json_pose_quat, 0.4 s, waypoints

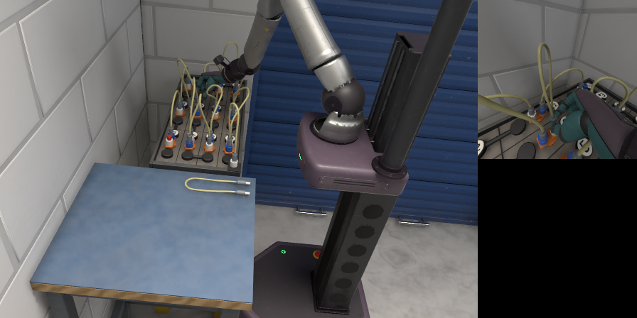R 486 -317 70, 44 28 -85, 60 -80 5, 1, tips 16 36 124, 16 60 125, 7 45 63, -10 43 56, -22 41 51. Base. Camera 344 962 792, -2 -79 -61, -100 -5 9
{"arm": {"position": [0.486, -0.317, 0.070], "rotation": [0.064, -0.911, -0.310, -0.265], "gripper": 0.001, "thumb": [0.016, 0.036, 0.124], "index": [0.016, 0.060, 0.125], "middle": [0.007, 0.045, 0.063], "ring": [-0.010, 0.043, 0.056], "little": [-0.022, 0.041, 0.051]}, "base": [0.000, 0.000, 0.000]}

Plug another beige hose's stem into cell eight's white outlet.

{"arm": {"position": [0.482, -0.320, 0.064], "rotation": [0.062, -0.911, -0.309, -0.267], "gripper": 0.000, "thumb": [0.017, 0.053, 0.118], "index": [0.019, 0.042, 0.118], "little": [-0.021, 0.041, 0.051]}}
